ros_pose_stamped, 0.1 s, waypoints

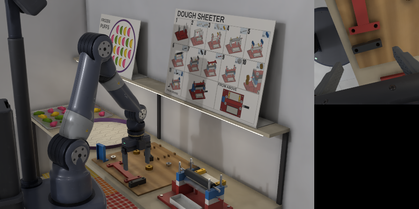R 360 129 904, 0 0 -100, 98 21 0, 95. Base. Camera -227 -1352 1669, 40 87 -31, 91 -42 0
pose: {position: {x: 0.3598, y: 0.1288, z: 0.9041}, orientation: {x: 0.629, y: 0.777, z: 0.001, w: 0.001}}
gripper: {position: 0.0951}
base: {forward: 0.0000, left: 0.0000, turn_left: 0.000}

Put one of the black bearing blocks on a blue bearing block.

pose: {position: {x: 0.3600, y: 0.1295, z: 0.8997}, orientation: {x: 0.630, y: 0.777, z: 0.002, w: 0.002}}
gripper: {position: 0.0921}
base: {forward: 0.0005, left: 0.0006, turn_left: 0.000}
